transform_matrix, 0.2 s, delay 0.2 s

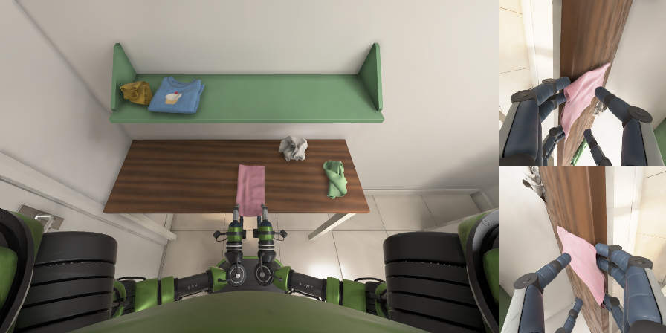R 357 -54 825, 88 4 -47, -47 6 -88, 35, tips 0 -26 146, 12 26 147, -12 26 147. L 354 50 825, 88 -5 -47, 47 6 88, 36, tips 0 26 146, 12 -27 146, -12 -27 147. Base. Camera 99 0 1614, 52 0 -85, 0 -100 0
right matrix: 0.009 -0.468 0.884 0.357 -0.997 0.061 0.042 -0.054 -0.073 -0.882 -0.466 0.825; gripper: 0.035; thumb: 0.000 -0.026 0.146; index: 0.012 0.026 0.147; middle: -0.012 0.026 0.147
left matrix: 0.010 0.470 0.882 0.354 0.997 0.064 -0.045 0.050 -0.078 0.880 -0.468 0.825; gripper: 0.036; thumb: 0.000 0.026 0.146; index: 0.012 -0.027 0.146; middle: -0.012 -0.027 0.147
base: 0.000 0.000 0.000

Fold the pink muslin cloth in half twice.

right matrix: 0.008 -0.469 0.883 0.354 -0.997 0.061 0.041 -0.054 -0.073 -0.881 -0.467 0.819; gripper: 0.018; thumb: 0.000 -0.016 0.146; index: 0.012 0.016 0.147; middle: -0.012 0.018 0.147
left matrix: 0.010 0.471 0.882 0.350 0.997 0.064 -0.046 0.049 -0.078 0.880 -0.469 0.819; gripper: 0.020; thumb: 0.000 0.017 0.146; index: 0.012 -0.019 0.146; middle: -0.012 -0.019 0.147
